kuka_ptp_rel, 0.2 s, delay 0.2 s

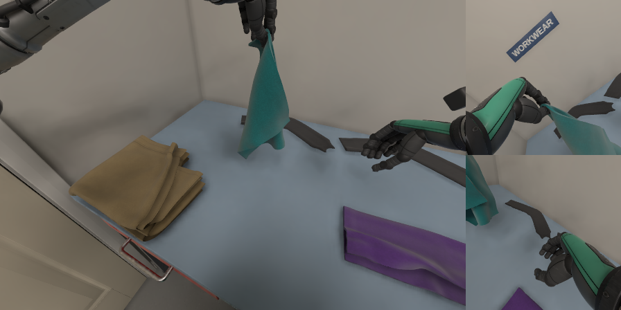R joints 74 84 -56 121 82 -55 45, 517 -257 934, 1 36 -93, 100 0 1, 31, tips 15 24 124, 21 70 125, 4 70 125, -13 71 121, -28 73 109. L joints 114 38 -72 104 59 -60 46, 604 6 1158, 46 -24 -85, -76 39 -52, 0, tips 17 -38 125, 21 -52 126, 8 -50 125, -12 -47 122, -28 -49 109. Torso joints 174. Base. Head 8 30. Camera 184 12 1223, 73 12 -67, 14 -99 -3

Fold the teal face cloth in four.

R: PTP_REL {A1 -0.30, A2 0.22, A3 0.21, A4 0.91, A5 0.43, A6 1.52, A7 4.41}
R: GRIP(31.9)
L: PTP_REL {A1 -1.21, A2 1.03, A3 0.94, A4 -1.63, A5 6.51, A6 3.92, A7 -8.08}
